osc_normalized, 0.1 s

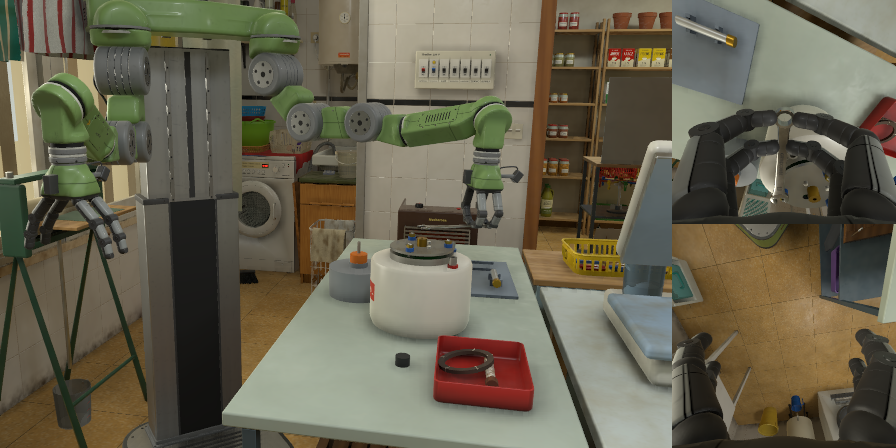R 506 -375 229, 0 0 -100, 76 66 0, 126, tips 19 -85 140, 18 85 140, -18 85 140, -18 -85 140. L 603 474 198, -1 -3 -100, 93 -36 0, 13, tips 17 15 129, 18 -14 130, -18 -12 130, -18 10 130. Base. Camera 1631 -488 503, -85 48 -21, 49 87 1

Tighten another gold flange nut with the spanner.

[0.000, 0.000, 0.000, 0.000, 0.000, 0.000, -1.00, 0.000, 0.000, 0.000, 0.000, 0.000, 0.000, 0.000, 0.000, 0.000, 0.000, 0.000, 0.000, 0.000, 0.000, 0.000, 0.000, 0.000, 0.000, 1.00, 0.000, 0.000, 0.000, 0.000, 0.000, 0.000, 0.000, 0.000, 0.000, 0.000, 0.000, 0.000, 0.000, 0.000, 0.000]
